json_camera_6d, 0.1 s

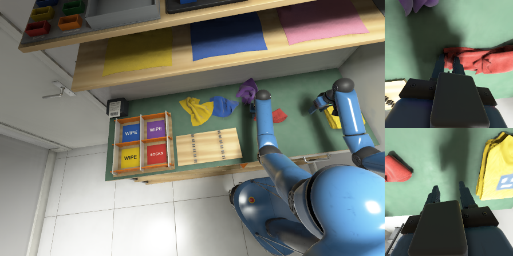R 692 -100 988, 11 38 92, 97 -22 -2, 49. L 398 -73 1100, 18 39 90, 97 8 -23, 23. Base. Camera 1044, -11 -38 -92
{"right": {"position": [0.692, -0.100, 0.988], "rotation": [-0.196, -0.899, 0.392, 0.975, -0.222, -0.021], "gripper": 0.049}, "left": {"position": [0.398, -0.073, 1.100], "rotation": [0.156, -0.920, 0.360, 0.971, 0.075, -0.227], "gripper": 0.023}, "base": [0.000, 0.000, 0.000]}

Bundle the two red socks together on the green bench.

{"right": {"position": [0.692, -0.100, 0.988], "rotation": [-0.196, -0.899, 0.392, 0.975, -0.222, -0.021], "gripper": 0.049}, "left": {"position": [0.401, -0.072, 1.100], "rotation": [0.155, -0.919, 0.361, 0.971, 0.075, -0.225], "gripper": 0.015}, "base": [0.000, 0.000, 0.000]}
